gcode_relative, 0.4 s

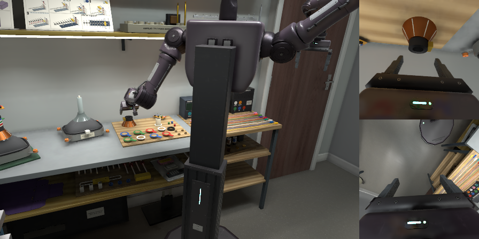R 287 -361 505, 0 0 -100, 19 98 0, 110. L 319 679 105, 47 52 -71, -74 68 0, 84. Base. Camera -1006 -219 661, 87 34 -36, 38 -93 3

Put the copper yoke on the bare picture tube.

T1 G91 G1 X-0.4 Y0.1 Z0.1
T2 G91 G1 X1.3 Y0.1 Z-5.2 A0.4 B-0.1 C0.2 S84.2
